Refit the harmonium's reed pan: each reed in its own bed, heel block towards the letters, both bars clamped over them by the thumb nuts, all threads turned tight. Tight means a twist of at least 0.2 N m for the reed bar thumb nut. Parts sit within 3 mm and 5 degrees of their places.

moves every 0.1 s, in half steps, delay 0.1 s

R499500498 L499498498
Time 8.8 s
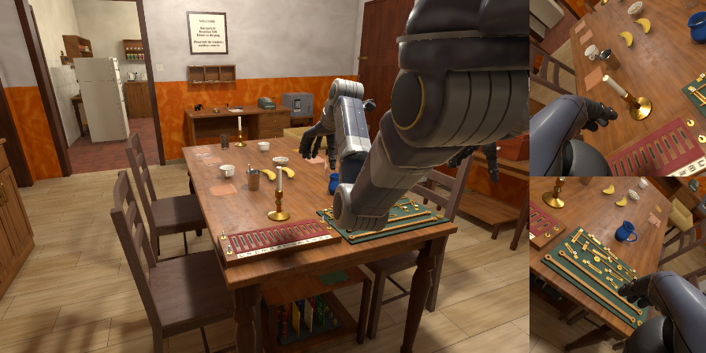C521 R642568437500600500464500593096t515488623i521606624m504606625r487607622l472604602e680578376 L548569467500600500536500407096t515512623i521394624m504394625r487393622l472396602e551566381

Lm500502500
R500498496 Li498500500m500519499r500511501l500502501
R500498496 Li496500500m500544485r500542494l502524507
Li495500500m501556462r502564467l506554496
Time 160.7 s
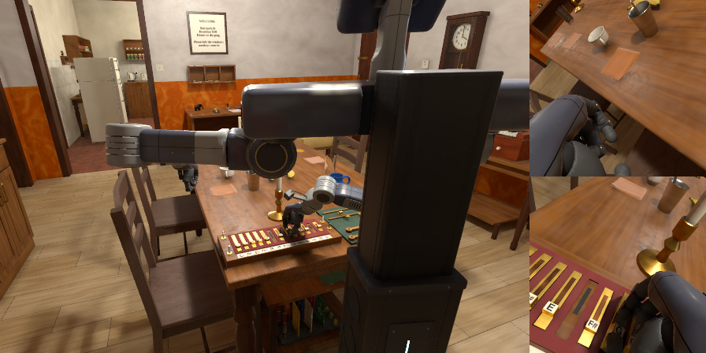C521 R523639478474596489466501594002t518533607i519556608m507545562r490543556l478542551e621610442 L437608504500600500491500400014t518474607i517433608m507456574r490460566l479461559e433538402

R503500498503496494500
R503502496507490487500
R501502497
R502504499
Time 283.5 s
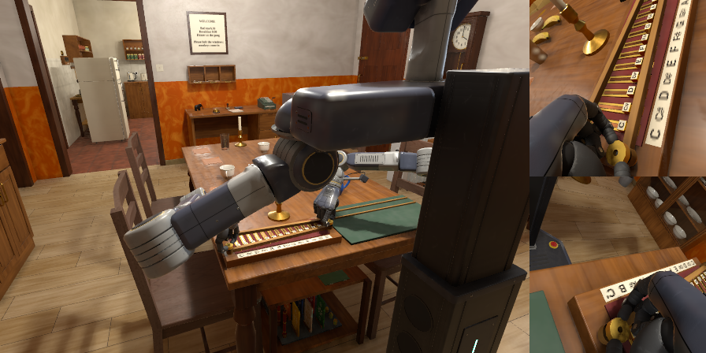C521 R562639489501600500431501428011t517528607i518564608m506544567r491541559l479540554e649581480 L474639454499600499439499421010t518472607i518436608m507456567r490460560l479460554e459571362

R503500501500598500500 L506500499500598500500
R504502500500598500500 L506500499500598500500m500500497l500499498e473484600
R504502500500594500500m500501498r499501499l500501499 L506500499500596500500m500499498r499499498
R503502498500590500500 L506500499500592500500
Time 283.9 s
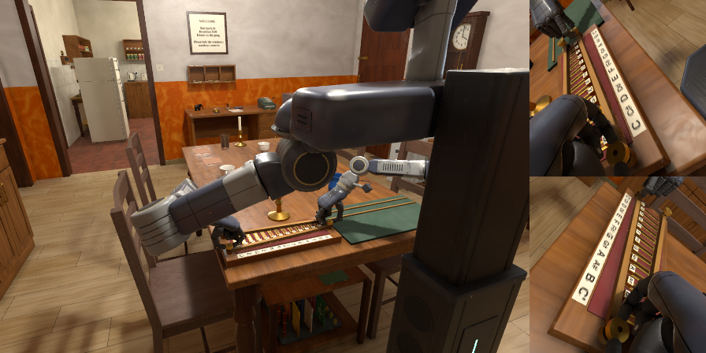C521 R562639490501600500401501486011t518528607i518564608m507544564r491541557l479541552e660585471 L474639454500600500403500475010t517472607i518436608m507456565r490459558l479459552e454569377

R503502498500590500500 L505500497500590500500e496480591
R503502498500592500500e469582419 L505500497500592500500
R503500498500580500500 L505500497498580501500m500499499r500498499l500499499
R502500499500544500500 L503500498498544501500
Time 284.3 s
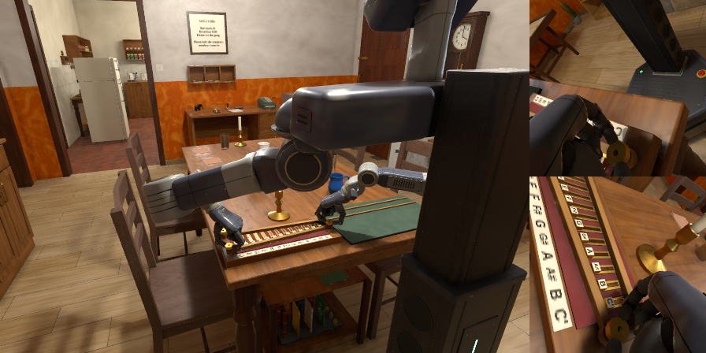C521 R563639490500600500419500559011t517528607i518564608m507545563r490542557l478542552e658602452 L475639454501600500414500551011t518472607i518437608m507455563r490458556l478459551e453564400

R502500499
hold
R502500499499500498500
hold
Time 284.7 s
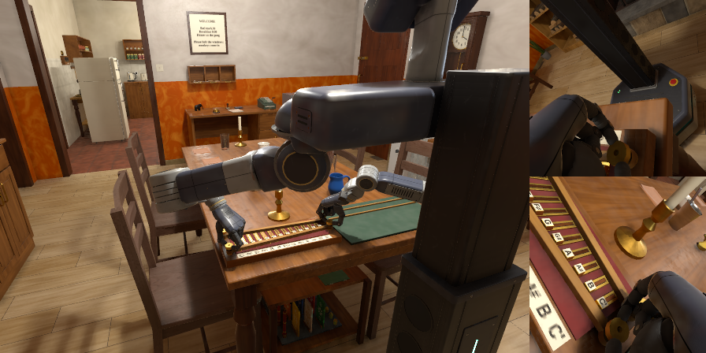C521 R563639490499600500427500568011t517528607i518563608m507545563r490542557l478542552e656603450 L475639454500600500420500560011t518472607i518437608m507455562r490457555l478458550e454564402

Rt500503498i501495498 Lt499496498i501505498
Rt500501500i500499500 Lt500499500i500501500
R500500500501482497500t500499500i500501500 L501500497500482500500t500501500i500499500
R499502498501444497500t500497500i500503500 L501500497501442502500t500503501i500497500e494510453
R501504497499414498500t499496500i499504499 L500500500501412502500t500504500i500496500
R502502499499408498500t499495500i499507499m500500502r500499501l500499501 L499500498500404500500t500506501i499494500m500501502r500501501l500501501e502524409
